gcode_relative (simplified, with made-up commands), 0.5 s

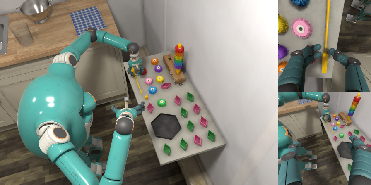R 367 -80 361, 3 81 -58, 100 -5 -2, 126, tips 0 -75 146, 12 74 147, -12 74 147. L 415 396 64, 0 0 -100, -98 -22 0, 20, tips 0 20 145, 12 -17 146, -12 -17 146. Base. Camera 439 -786 1349, -1 62 -78, 100 -7 -7

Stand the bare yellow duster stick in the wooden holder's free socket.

T2 G91 G1 X0.1 Y0.2 Z-2.7 A0.0 B0.0 C0.0 S20.4
T2 M100 (thumb) 0.0 0.8 0.6
T2 M100 (index) 0.0 -2.7 1.3
T2 M100 (middle) 0.0 -2.7 1.3
